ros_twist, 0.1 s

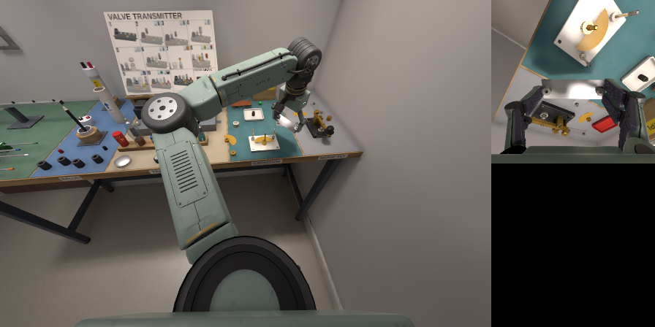R 769 -171 99, 24 -7 -97, 72 68 13, 99. Base. Camera 233 -1 483, 64 -1 -76, -1 -100 0

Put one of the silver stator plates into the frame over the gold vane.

twist: {linear: {x: -0.010, y: 0.159, z: 0.020}, angular: {x: -0.16, y: 0.50, z: 1.57}}
gripper: {position: 0.085}
cmd_vel: {linear: {x: 0.000, y: 0.000}, angular: {z: 0.00}}
